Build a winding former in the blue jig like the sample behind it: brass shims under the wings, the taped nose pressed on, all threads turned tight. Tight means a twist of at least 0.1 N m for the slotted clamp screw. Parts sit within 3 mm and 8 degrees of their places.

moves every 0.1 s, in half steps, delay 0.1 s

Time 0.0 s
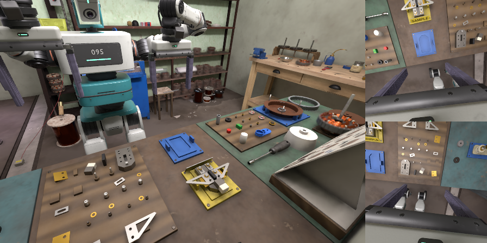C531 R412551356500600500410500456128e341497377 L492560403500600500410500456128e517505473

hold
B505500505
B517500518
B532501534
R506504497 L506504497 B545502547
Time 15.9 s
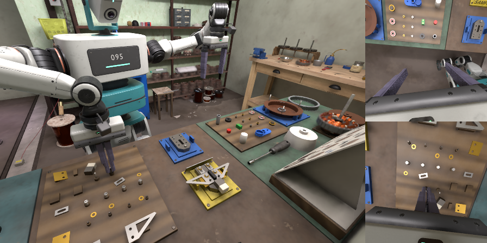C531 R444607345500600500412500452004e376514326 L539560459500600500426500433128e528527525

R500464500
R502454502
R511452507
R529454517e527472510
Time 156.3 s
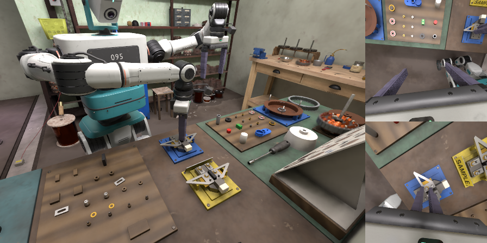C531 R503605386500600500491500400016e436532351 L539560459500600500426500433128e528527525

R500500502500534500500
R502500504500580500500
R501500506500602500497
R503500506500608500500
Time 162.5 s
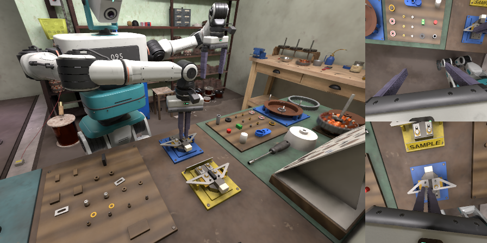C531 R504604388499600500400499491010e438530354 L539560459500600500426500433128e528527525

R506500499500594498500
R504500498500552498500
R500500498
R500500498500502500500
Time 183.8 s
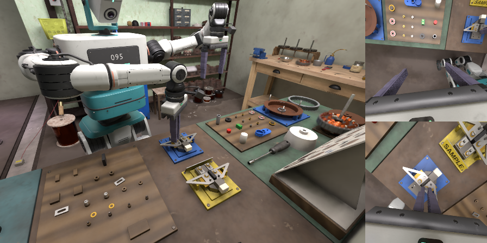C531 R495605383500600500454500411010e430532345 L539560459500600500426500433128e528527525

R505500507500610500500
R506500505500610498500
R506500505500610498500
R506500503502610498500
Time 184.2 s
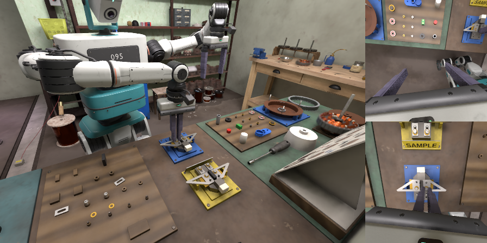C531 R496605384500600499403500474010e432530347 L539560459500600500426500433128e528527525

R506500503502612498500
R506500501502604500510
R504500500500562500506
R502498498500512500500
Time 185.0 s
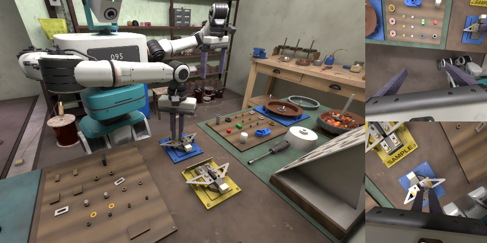C531 R497604384500600500401500510016e432530347 L539560459500600500426500433128e528527525

R494500499500390500500e493500493
R494500497500390500500
R494500495500390500500
R496500496500390500500
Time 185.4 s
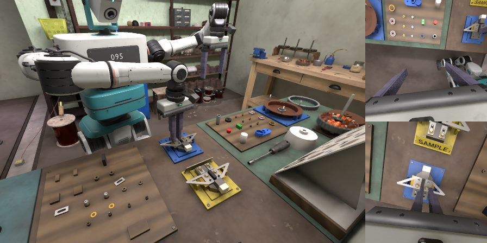C531 R496604384500600500426500433016e431530346 L539560459500600500426500433128e528527525

R496500496500390500500
R498500496500396500493
R500500496498438500500
R500500498498488500500
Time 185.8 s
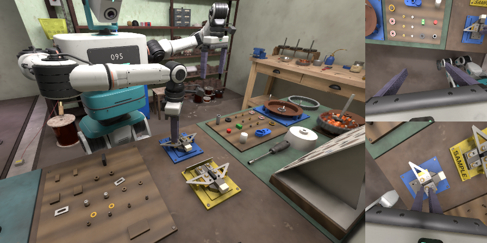C531 R495604383500600500493500400016e430532345 L539560459500600500426500433128e528527525

R500500502500544500500
R502500504500586500500
R503500508502604500497
R503500508502608500500
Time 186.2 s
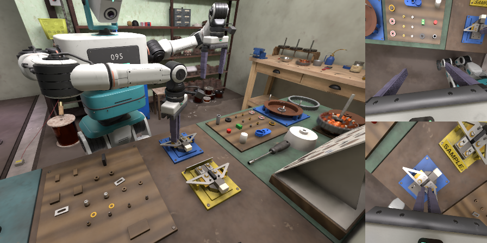C531 R495604383500600499454499411010e430532345 L539560459500600500426500433128e528527525

R505500507500610500500e503488506
R505500507500612500500
R506500505502610498500
R506500503502610498500
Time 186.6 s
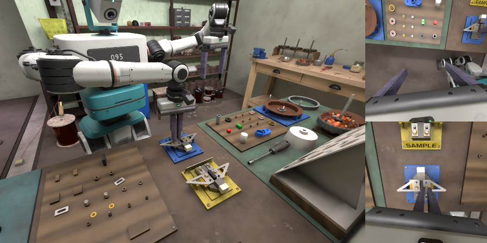C531 R496604384500600499403500475009e432530347 L539560459500600500426500433128e528527525

R506500503500610500500
R506500501500602500500
R504500500502564498500
R502500502502524498500
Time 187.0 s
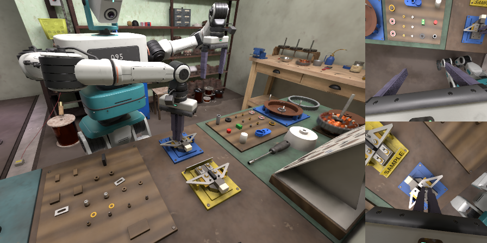C531 R498605384500600499413500549009e432529348 L539560459500600500426500433128e528527525

hold
hold
R500500502500498500506
hold
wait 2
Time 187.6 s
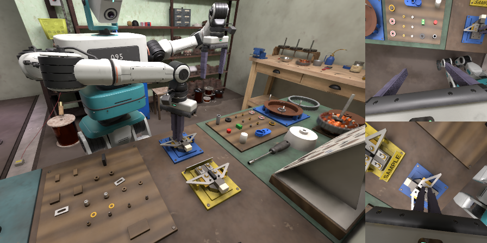C531 R498605384500600499415500553009e432529348 L539560459500600500426500433128e528527525

hold
R500500500
R500500500500492500500
R498500500500454500500
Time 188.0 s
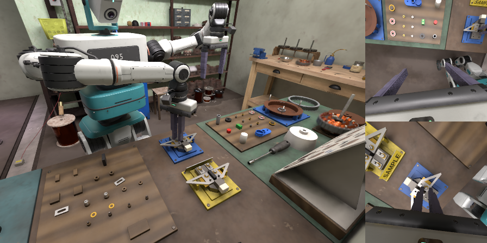C531 R498604384500600500415500553015e432529348 L539560459500600500426500433128e528527525

R496500502500412500500
R494500499500392500500
R492500499500390500500
R494500497500390500500
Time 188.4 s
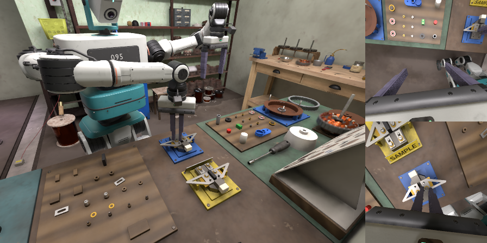C531 R497604384500600500400500500015e432530347 L539560459500600500426500433128e528527525

R494500497500390500500
R494500495498390502500
R496500496498390500500
R498500496500388500500
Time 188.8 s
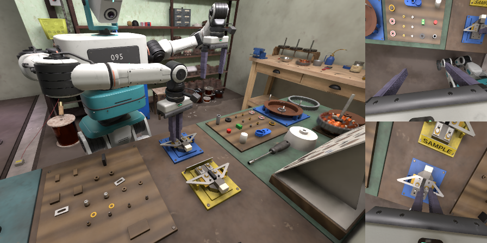C531 R495604384500600500433500426015e431532346 L539560459500600500426500433128e528527525

R499500494500396500493
R498500496500438500500
R500500500500488500500
R500500504500544500500e504488504
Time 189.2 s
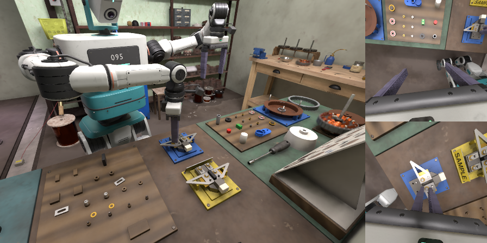C531 R495604382500600500495500400010e430533345 L539560459500600500426500433128e528527525

R501500508500586500500
R503500508500604500497
R503500508502610500505
R505500507502612500500
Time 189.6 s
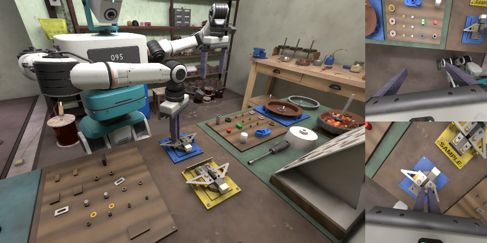C531 R495604383500600499445500416010e431531346 L539560459500600500426500433128e529527525

R505500507502610500500
R506500505500610500500
R506500503500610500500
R506500503502610498500
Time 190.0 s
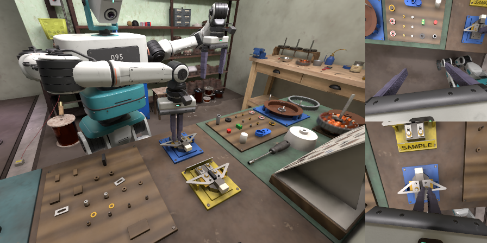C531 R497604384500600499401500485010e432530347 L539560459500600500426500433128e529527525

R506500501502602498510
R504500502500562500506
R502500500500512500500
R498500500500456500500
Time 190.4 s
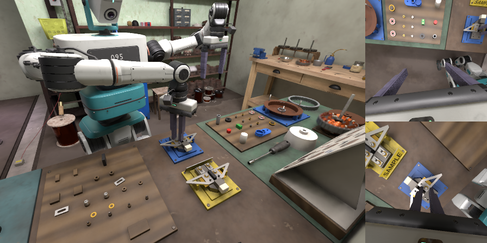C531 R498604384500600500414500550020e432529348 L539560459500600500426500433128e528527525

R494500499500414500500
R494500499500396500500
R494500499500392500500
R494500499500390500500
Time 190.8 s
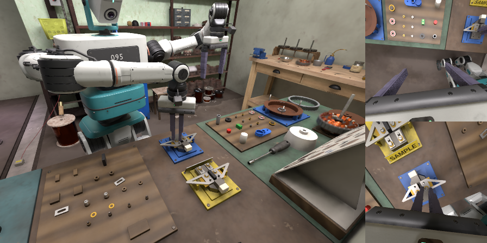C531 R497604384500600500400500500016e432530347 L539560459500600500426500433128e528527525

R494500497500388500500
R496500496500388500500
R496500496500390500500
R497500494500390500500e496500496
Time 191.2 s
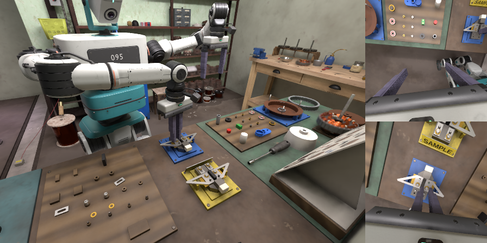C531 R496604384500600500433500425016e431532346 L539560459500600500426500433128e528527525

R499500494500398500493
R498500496500438500500
R500500500498488500500
R502500504498544500500
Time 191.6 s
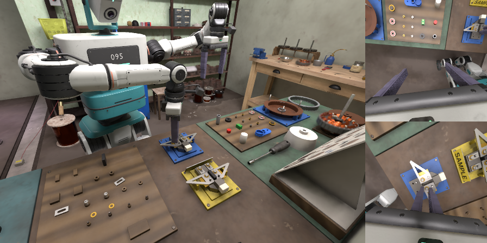C531 R495604383500600500495500400016e430532345 L539560459500600500426500433128e528527525

R501500506500586500500
R502500504502604500500
R503500508502610500497
R505500507500610500500
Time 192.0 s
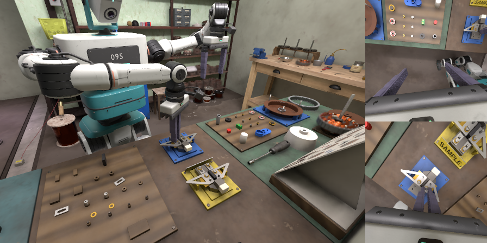C531 R495605383500600500445500416010e431532346 L539560459500600500426500433128e528527525

R505500507500610500500
R506500505502610500500e502488504
R506500503502610498500
R506500503500610498500
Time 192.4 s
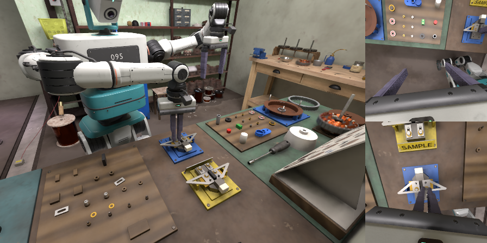C531 R497605384500600500401500485010e432530347 L539560459500600500426500433128e528527525

R506500501500604500500
R504498500502564500500
R502498502500522500500
hold
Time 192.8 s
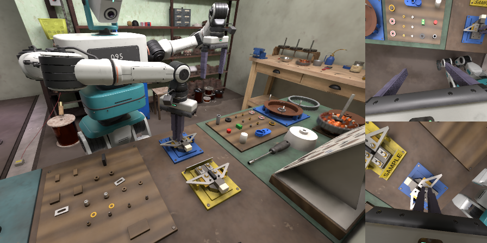C531 R498605384500600500414500551010e432529348 L539560459500600500426500433128e528527525

hold
R500498502502500498506
hold
hold
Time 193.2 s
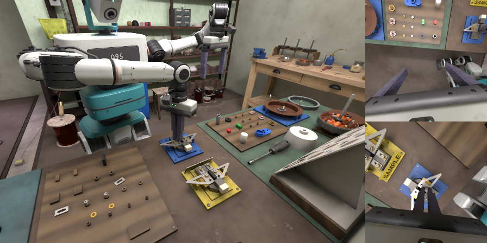C531 R498605384500600500415500553010e432528348 L539560459500600500426500433128e528527525

R500498502500498500500
hold
hold
R500502500500492500500
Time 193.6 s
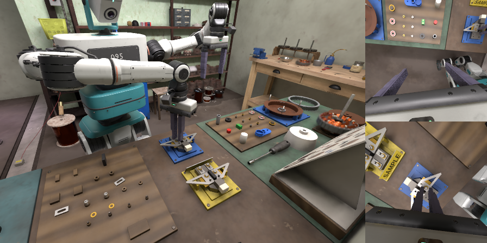C531 R498604384500600500415500553016e432528348 L539560459500600500426500433128e528527525

R498502500500454500500
R496500502500412500500
R494500499500394500500
R494500499500390500500
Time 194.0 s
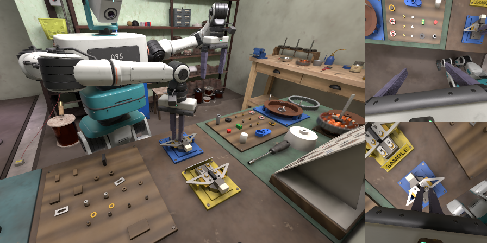C531 R497604384500600500402500521016e432529347 L539560459500600500426500433128e528527525

R494500499500388500500
R494500497498388500500
R494500495498390500500
R494500495500390502500
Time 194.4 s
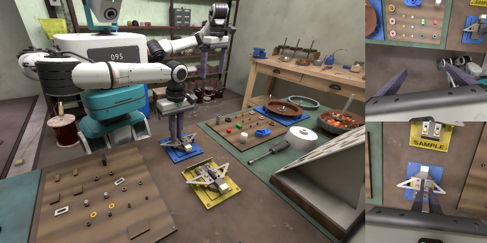C531 R496604384501600500419500441016e431531346 L539560459500600500426500433128e528527525

R497500494500390502500
R499500494500398500493
R500500496500438500500
R500500500500488500500
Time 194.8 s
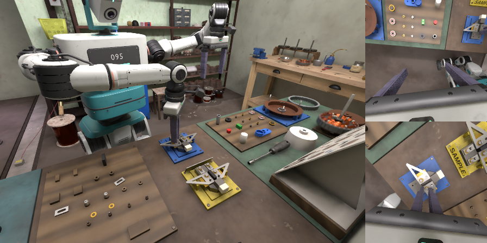C531 R495604383500600500487500401016e430532345 L539560459500600500426500433128e528527525

R502500504500544500500
R501500506500586500497
R503500508500604500500
R503500506500608500500e505488507
